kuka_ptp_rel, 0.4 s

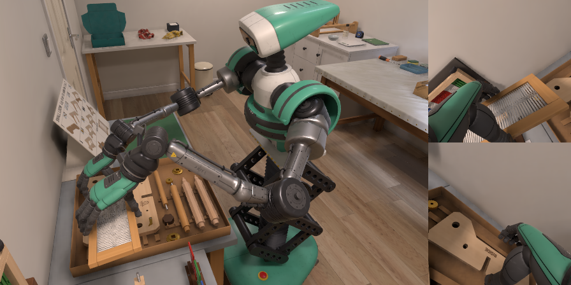R joints 78 -2 -61 52 29 -73 46, 679 48 90, 0 -1 -100, 100 3 0, 78, tips 15 1 124, 21 93 126, 4 93 125, -12 94 122, -28 93 108. L joints 67 47 -28 89 48 -86 19, 632 334 238, 7 1 -100, -100 -2 -7, 96, tips 15 11 123, 21 -102 125, 4 -101 126, -13 -102 121, -28 -98 105. Torso joints 224. Base. Camera 563 865 750, -27 -80 -54, -95 32 0

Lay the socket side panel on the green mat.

R: PTP_REL {A1 0.34, A2 -0.46, A3 -2.68, A4 -1.83, A5 1.27, A6 2.18, A7 1.84}
R: GRIP(77.5)
L: GRIP(81.6)
L: SET_middle({middle_x 0.5, middle_y 1.0, middle_z -0.5})
L: SET_ring({ring_x 0.2, ring_y 1.3, ring_z 1.0})
